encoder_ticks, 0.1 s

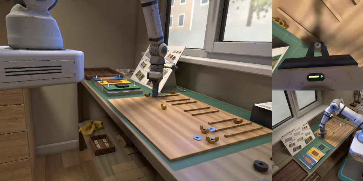R joints 1 59 100 0 21 60, 591 -7 21, 0 0 -100, -87 -50 0, 22. Torso joints 610. Base. Camera -95 -633 270, 64 73 -24, 76 -65 5
2056,2716,3186,2047,2289,2726,22,610,0,0,2048

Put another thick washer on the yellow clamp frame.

2054,2679,3205,2048,2306,2725,0,610,0,0,2048
